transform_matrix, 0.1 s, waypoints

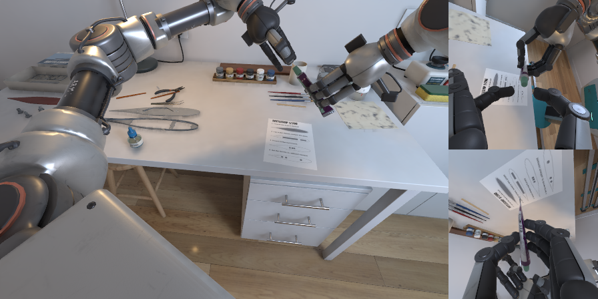R 620 111 171, 0 62 -79, -100 1 0, 6, tips 0 -13 145, 23 9 146, 0 11 147, -23 13 147. L 621 197 225, 0 -79 -62, -86 -32 40, 29, tips 0 25 129, 23 -99 132, 0 -21 130, -23 -99 132. Camera 116 46 426, 57 40 -71, 57 -82 0
right matrix: -0.008 -1.000 0.000 0.620 -0.788 0.007 0.615 0.111 -0.615 0.005 -0.788 0.171; gripper: 0.006; thumb: 0.000 -0.013 0.145; index: 0.023 0.009 0.146; middle: 0.000 0.011 0.147; ring: -0.023 0.013 0.147
left matrix: 0.517 -0.856 0.002 0.621 -0.529 -0.321 -0.786 0.197 0.673 0.405 -0.619 0.225; gripper: 0.029; thumb: 0.000 0.025 0.129; index: 0.023 -0.099 0.132; middle: 0.000 -0.021 0.130; ring: -0.023 -0.099 0.132

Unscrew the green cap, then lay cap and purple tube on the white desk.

right matrix: -0.008 -1.000 0.000 0.620 -0.788 0.006 0.616 0.111 -0.616 0.005 -0.788 0.171; gripper: 0.000; thumb: 0.000 0.011 0.132; index: 0.023 -0.003 0.140; middle: 0.000 -0.004 0.140; ring: -0.023 0.000 0.141
left matrix: 0.209 -0.978 0.003 0.621 -0.605 -0.131 -0.785 0.185 0.769 0.162 -0.619 0.216; gripper: 0.027; thumb: 0.000 0.024 0.129; index: 0.023 -0.103 0.129; middle: 0.000 -0.019 0.130; ring: -0.023 -0.103 0.129
